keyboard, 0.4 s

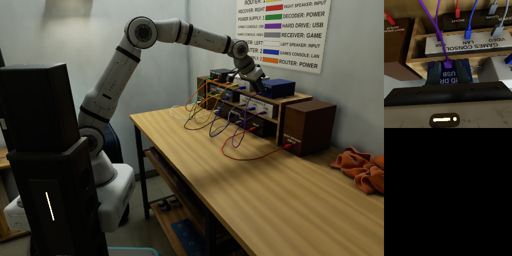R 287 266 1112, 52 81 26, -44 0 90, 30. Base. Camera 491, -1 36 93, 100 3 0

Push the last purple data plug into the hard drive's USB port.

> a12 r16 s5
